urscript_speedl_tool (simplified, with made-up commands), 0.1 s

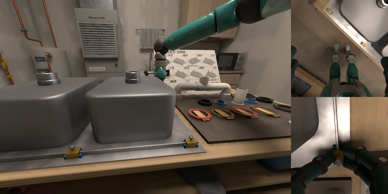R 73 173 504, -1 100 -1, -10 0 99, 9, tips 0 -15 144, 12 11 146, -12 11 146. L -309 -152 107, 0 100 0, 70 0 72, 126, tips 0 75 145, 12 -74 147, -12 -74 147. Base. Head -46 20. Camera 196, 0 34 94, 100 0 0

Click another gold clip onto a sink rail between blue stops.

right: speedl(in_tool([0.000, 0.000, 0.000, 0.00, 0.00, 0.00]), a=5)
right: rq_move(255)
right: set_thumb([0.000, 0.000, 0.000])
right: set_index([0.000, 0.000, 0.000])
right: set_middle([0.000, 0.000, 0.000])
left: speedl(in_tool([0.000, 0.000, 0.000, 0.00, 0.00, 0.00]), a=5)
left: rq_move(0)
left: set_thumb([0.000, 0.000, 0.000])
left: set_index([0.000, 0.000, 0.000])
left: set_middle([0.000, 0.000, 0.000])
set_base([0.000, 0.000, 0.00])
set_head([0.00, 0.00])
